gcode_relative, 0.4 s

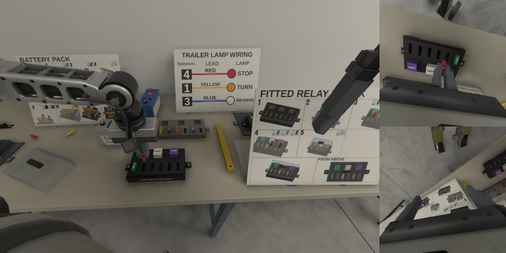R 308 -147 326, 0 0 -100, 0 100 0, 110. L 312 249 100, 0 0 -100, -38 92 0, 7. Base. Camera 118 29 448, 69 25 -68, 35 -94 0

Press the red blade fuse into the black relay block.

T2 G91 G1 X-11.1 Y5.4 Z-22.1 A0.0 B0.0 C0.0 S0.4
